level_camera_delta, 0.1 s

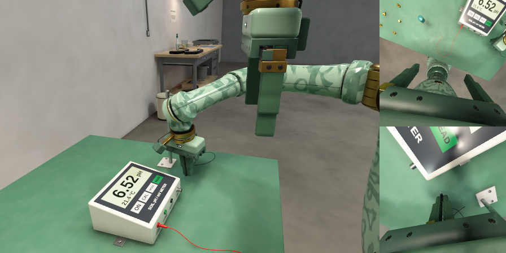R -9 406 618, 9 99 12, -83 1 56, 5. L 92 106 311, 0 100 0, 12 0 99, 110. Camera 448, 0 39 92, 100 1 0

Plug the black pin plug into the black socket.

R509488472501510500496 L500500500
